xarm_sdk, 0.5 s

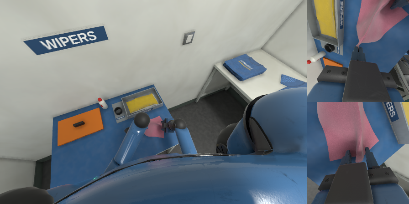R 365 -172 31, 39 25 -89, 91 -28 32, 45. L 381 -15 144, 31 4 -95, -94 -12 -31, 2. Base. Head -16 58. Camera 97 -19 853, 51 -14 -85, -27 -96 0
right.set_servo_cartesian([364.7, -171.7, 31.4, 160.2, -19.8, 79.7])
right.set_gripper_position(404)
left.set_servo_cartesian([381.1, -15.0, 143.6, -161.8, 0.1, -82.6])
left.set_gripper_position(20)
base.move(0.0, 0.0, 0.0)
head.move(-15.8, 58.1)

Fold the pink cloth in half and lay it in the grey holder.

right.set_servo_cartesian([364.0, -171.1, 31.8, 159.7, -19.8, 79.9])
right.set_gripper_position(314)
left.set_servo_cartesian([381.0, -15.0, 143.7, -161.7, 0.1, -82.6])
left.set_gripper_position(0)
head.move(-15.7, 58.0)
